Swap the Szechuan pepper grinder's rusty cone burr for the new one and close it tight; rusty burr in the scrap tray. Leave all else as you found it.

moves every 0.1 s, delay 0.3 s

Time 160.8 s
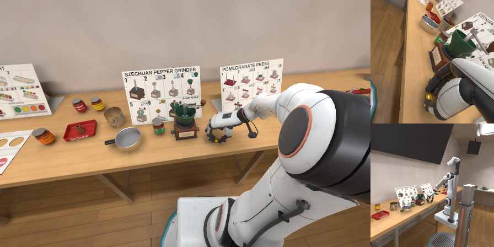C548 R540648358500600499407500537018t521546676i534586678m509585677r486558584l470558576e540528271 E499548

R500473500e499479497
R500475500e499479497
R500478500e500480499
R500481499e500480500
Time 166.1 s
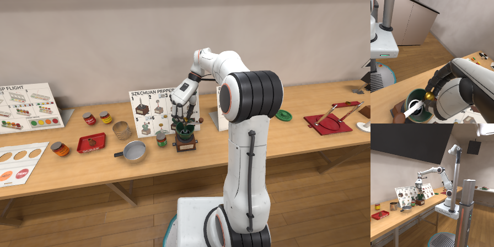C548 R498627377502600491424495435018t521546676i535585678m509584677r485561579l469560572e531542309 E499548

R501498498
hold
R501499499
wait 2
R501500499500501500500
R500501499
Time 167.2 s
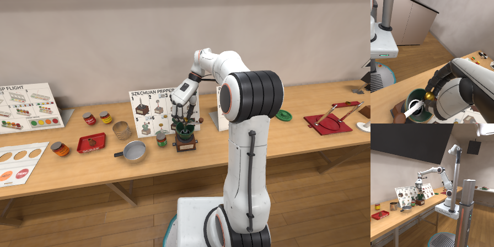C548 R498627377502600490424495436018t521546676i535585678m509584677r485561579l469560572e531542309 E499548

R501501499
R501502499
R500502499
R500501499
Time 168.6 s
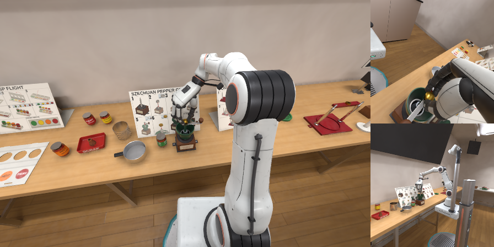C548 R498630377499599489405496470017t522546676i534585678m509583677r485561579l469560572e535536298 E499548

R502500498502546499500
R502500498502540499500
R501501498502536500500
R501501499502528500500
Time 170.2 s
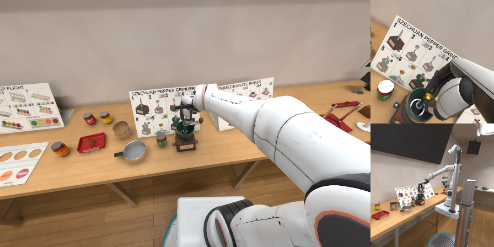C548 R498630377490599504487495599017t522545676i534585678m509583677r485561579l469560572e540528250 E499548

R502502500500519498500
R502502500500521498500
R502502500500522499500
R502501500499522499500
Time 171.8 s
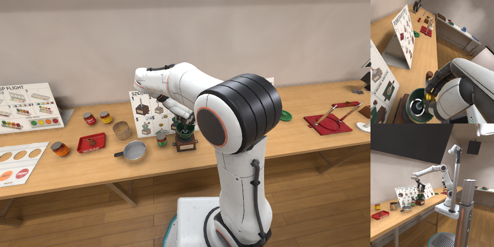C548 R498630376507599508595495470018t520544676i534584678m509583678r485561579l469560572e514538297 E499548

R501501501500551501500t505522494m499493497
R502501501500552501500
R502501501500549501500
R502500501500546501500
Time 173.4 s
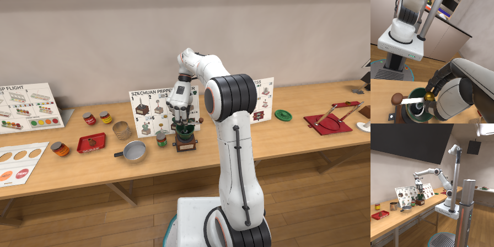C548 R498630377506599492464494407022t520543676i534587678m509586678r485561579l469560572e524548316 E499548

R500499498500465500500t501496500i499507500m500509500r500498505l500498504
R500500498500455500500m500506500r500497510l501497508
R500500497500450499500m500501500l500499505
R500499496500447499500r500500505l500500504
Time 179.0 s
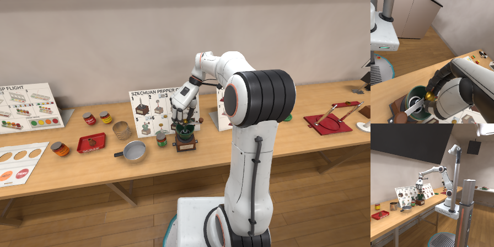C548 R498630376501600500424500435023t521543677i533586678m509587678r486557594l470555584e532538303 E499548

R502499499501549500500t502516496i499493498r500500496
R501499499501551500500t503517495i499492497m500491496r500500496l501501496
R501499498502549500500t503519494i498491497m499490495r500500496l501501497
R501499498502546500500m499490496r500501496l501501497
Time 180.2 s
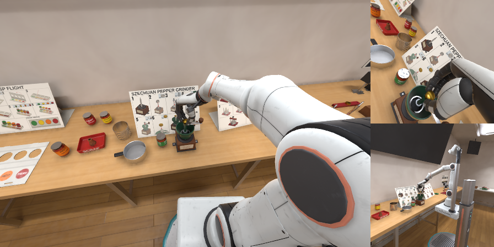C548 R498630377499600499439501579017t522547676i533586677m508584678r486559581l469559573e537528260 E499548

R502500500500518499500
R502500500500518499500t500518495i498490497r500501499
R502500500500518499500
R502500500500518499500
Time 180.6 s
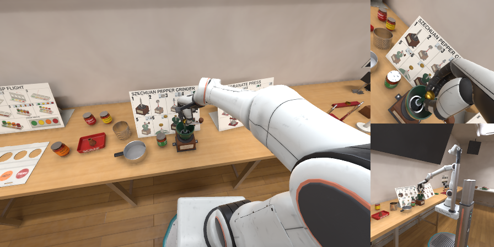C548 R498630377499600499463501593017t523547676i534587678m508584677r486560580l469559573e538528255 E499548

R502500500500518499500
R502500500500518499500
R502500500500519499500
R503500500500523499500
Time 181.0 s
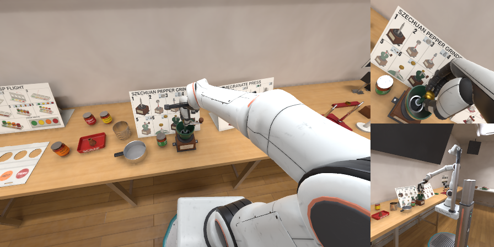C548 R498630377499600499489500599017t522546676i534587678m508583677r486561580l469559573e539528254 E499548

R503500500500527499500
R503500500500529498500t499519494m500493497
R503500500499535498500
R503500500499543499500
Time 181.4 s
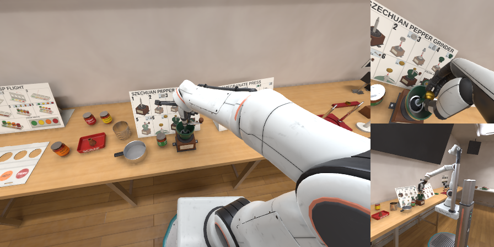C548 R498630376498600500523500597017t522546677i534586678m508583677r486561580l469559573e539528257 E499548

R503500500499549499500
R503500500499552499500
R503500499498551499500
R503500499498551499500t500522494i499493498m500495498
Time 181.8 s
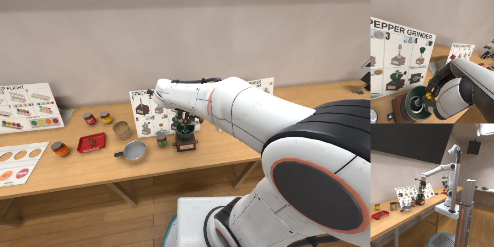C548 R498630376498600501575500566017t522545677i533585677m508582677r486561580l469559573e531528270 E499548

R503500499498552499500
R502500499498552500500
R502500498498551500500
R502500498498551500500
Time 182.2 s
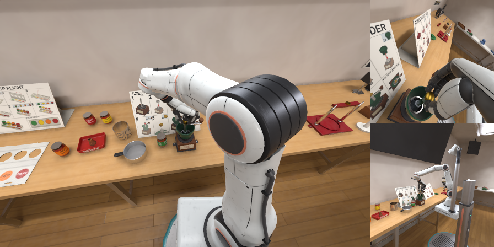C548 R498630376500600502600500495018t518544677i534584677m508582677r486561580l469559573e519534289 E499548

R501500499498551501500t505522493i499495498
R501500499499551502500
R501500498499551502500
R502500498499551501500t506521494i498494498m500492496
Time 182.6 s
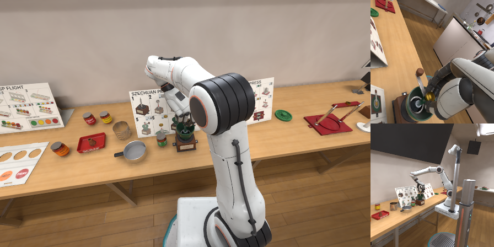C548 R498630376501600502568500427017t517545677i534584677m508583678r486561580l469559573e516543306 E499548

R502499499499550502500
R502499499500549502500
R501499498500538502500
R501499498500519503500
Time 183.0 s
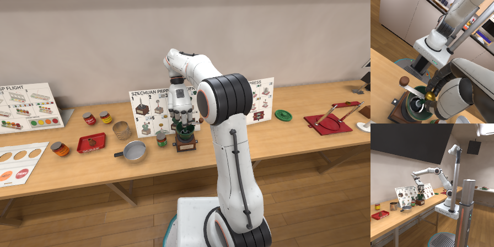C548 R498631376503600501498501400017t518546676i534585677m508584678r486561580l469559573e522546312 E499548

Rt507520494i499492498
hold
R501499498500500501500
hold
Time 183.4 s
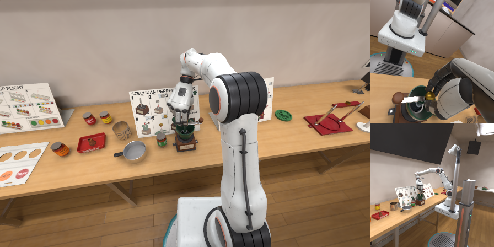C548 R498631376502600500464500407017t518546676i534585677m508584677r486561580l469559573e526544311 E499548

hold
Rt503511497i499496498m500495498
R501499498500499501500t500501500i500499500m500499500
Rt500499500i500501500m500501500
R501499498500499501500t500499500i500502500m500502500
R501499499500498501500t501499500i500503500m500502500
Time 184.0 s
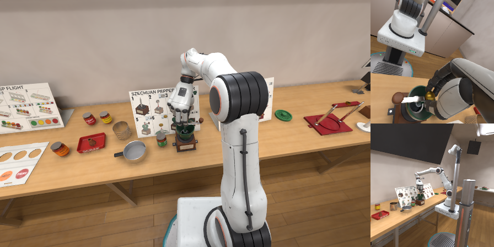C548 R498631376502600500464500407018t519545677i534585677m508584678r486561580l469559573e526544311 E499548

R501499499500494501500t501498500i500503500m500503500
R501499499500479501500t502494500i500507501m500508500r500498503l501498503
R500499498500462501500m501509500r500495505l500499505
R499500499500452500500t502497500r500498508l501496506
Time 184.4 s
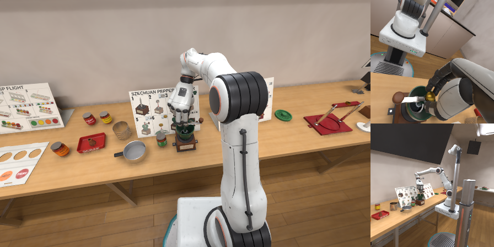C548 R498631376501600500467500406023t519543677i534588678m508587678r486561580l469559573e526544311 E499548

R499500499500448499500m501501500r500499505l501498507
R500500498500447499500m500499500r500500504l501499506
R500499498500445499500r500500503
R501499498500445499500r500500503l500500503
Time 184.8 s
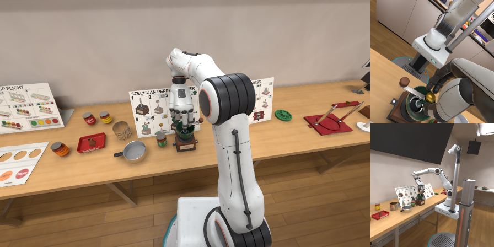C548 R498631376499600501534501406036t521538677i534594678m509596678r486557587l470555580e518545310 E499548

R501499498500445499500r500500503
R501499499500447499500r500500503
R501498499500446499500l501500500
R501498499501446500500r500500502
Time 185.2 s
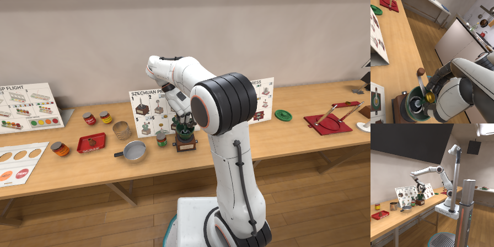C548 R499631376499600501592501461035t521538677i534594678m509595678r486557591l469555584e516538298 E499548

R501498498501445501500
R501498498501447501500
R501499499501449501500
R500499499501454501500
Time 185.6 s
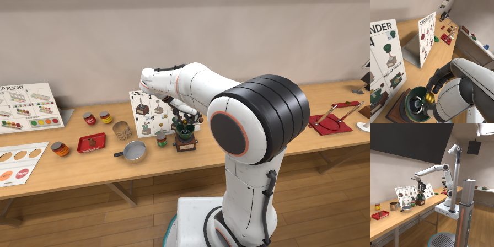C548 R499631377499600499591501541035t521538677i534594678m509595678r486557594l470555585e525530279 E499548

R500498498501459501500
R500498498501463501500
R501499499501468502500
R501499499501475502500
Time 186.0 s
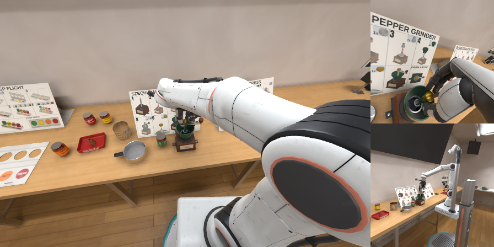C548 R498631377500600498542501591035t521538677i534594678m509595678r486557594l470555584e536528262 E499548

R501499500501480502500
R500499500501482502500
R500499500501482501500
R501499499500482501500
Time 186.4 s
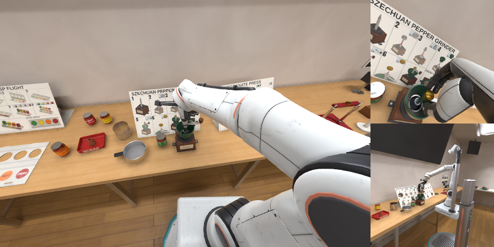C548 R498631376500600499503501600035t521538677i534594678m509595678r486557594l470555584e539528255 E499548

R501499499500482501500
R500498500500482502500
R500498500500482502500
R500499501500482502500
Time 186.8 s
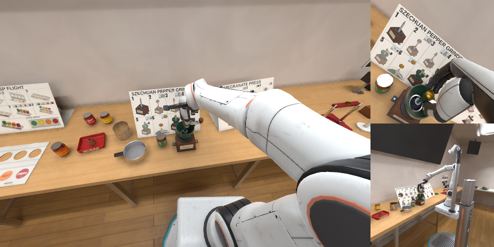C548 R498631376501600499479501598035t521538677i534594678m509595678r486557594l470555584e539528254 E499548

R500499500500483501500
R500499500500483501500
R500499500500480502500
R500499500500476502500
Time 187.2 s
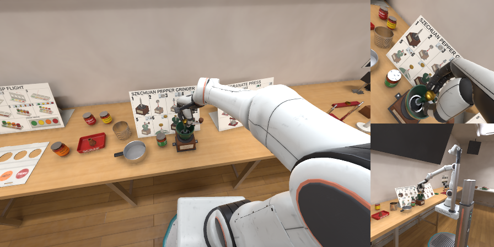C548 R498631376501600499453501588035t521538677i534594678m509595678r486557594l470555584e538528256 E499548

R500499501500474502500
R500499500499474501500
R500499500499470501500
R500499500499464501500
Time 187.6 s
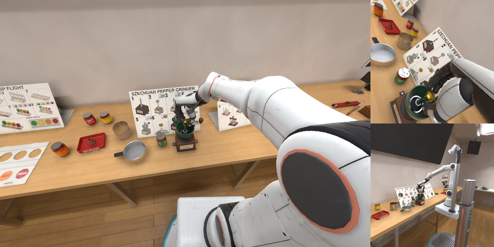C548 R498630377501600500423500564035t521538677i534594678m509595678r486557594l470555584e536528264 E499548

R500500500499459501500
R500500500498454501500
R500499500498450501500
R500500500498449500500
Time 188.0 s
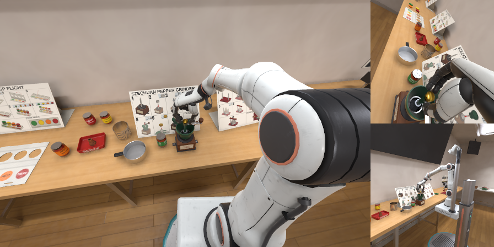C548 R498630376501600501401501517035t521538677i534594678m509595678r486557594l470555584e536529279 E499548

R500500499498450500500
R500500499497467499500
R500500500497488499500
hold
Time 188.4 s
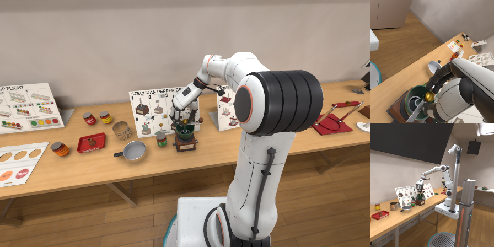C548 R498630376500600502417501444035t521538677i534594678m509595678r486557594l470555584e533536299 E499548

hold
R501499498t500505500i499494500m500496500
R500500498499500500500t500511500i499493500m500490500
Rt500511500i500493500m500489500
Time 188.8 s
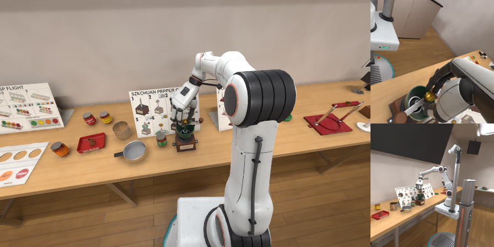C548 R498630376500600500424500435035t521538677i534594678m509595678r486557594l470555584e532538303 E499548

Rt500500499i500494500m500495500
R501499498t500505498i500497499m500499499
R501499499500503500500t501513496i499495498m500496497r500501497l500501497
R501499499500521500500t501518495i499495497m500495497r500500496l501500496
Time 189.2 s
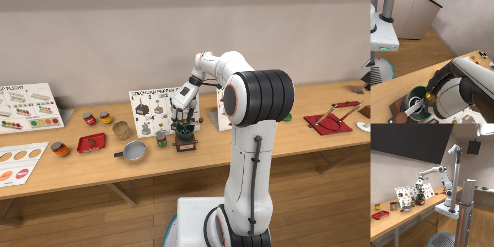C548 R498630376500600499424500435021t522544678i534587679m509586679r486557594l470555584e532539304 E499548

R501499499500541500500t501516496i499495498r500500496l501501496
R501498498501550500500i499494498m500494498r500500496l501501496
R501498499501551500500t503517495i499493498m499493497r500500496
R501498499502548500500t503519495i498492498m499491497r500500496l500501497
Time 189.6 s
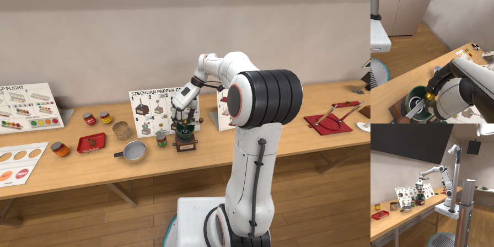C548 R498631376501600498408500461019t521545676i534585677m509586677r486557590l470556581e534535297 E499548

R501498499502546500500t504520494r499501496l500501497
R500498498502541500500i498491497r499501496l500501497
R500499499503535500500r500501496l500501497
R501499499503531500500
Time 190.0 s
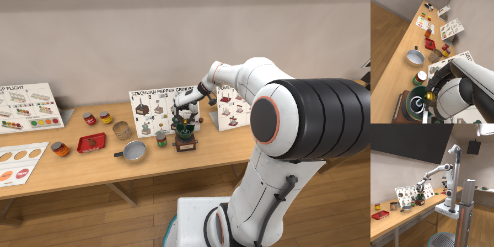C548 R498631377500600497406501533018t521546676i534585678m508585677r486557585l470558577e536529277 E499548

R501499499502529499500r500502497l500501498
R501499499501523499500
R501499499501519499500
R501499499501518499500t503518495r499502499l500500499
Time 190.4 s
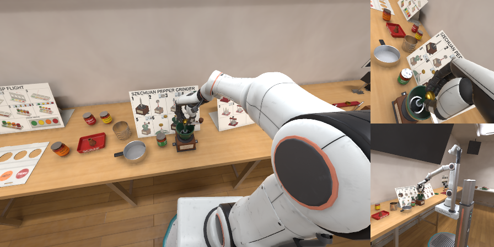C548 R498631377499600498433500574017t521547676i534585678m508585677r486559581l469559573e537528262 E499548

R501499499501518499500
R501499499500518499500
R501500500500518499500
R502500500500518499500
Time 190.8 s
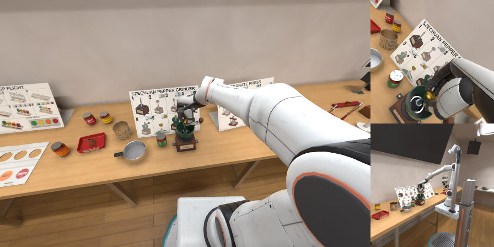C548 R498630376498600499456500590017t521547676i534585678m508585677r486561579l469559572e538528256 E499548

R502499499500517499500
R502500500500517499500
R502500500500518499500
R502500500500519499500
